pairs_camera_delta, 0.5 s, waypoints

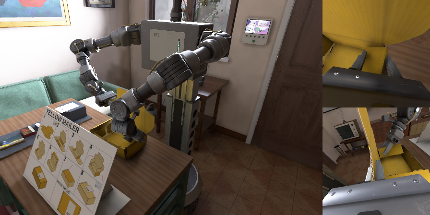R -233 2 1029, 77 54 -35, -58 35 -73, 3. L -111 145 946, 19 36 91, 83 43 -35, 54. Base. Camera 629, 4 -89 -46

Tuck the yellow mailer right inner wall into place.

R: position x=-1 y=+2 z=+1 rotation rx=+0.1 ry=+0.1 rz=+0.0 grip=+2 | L: position x=-6 y=+26 z=+10 rotation rx=-1.0 ry=+1.0 rz=-0.9 grip=-3 | base forward=+0 left=+0 turn_left=+0.0
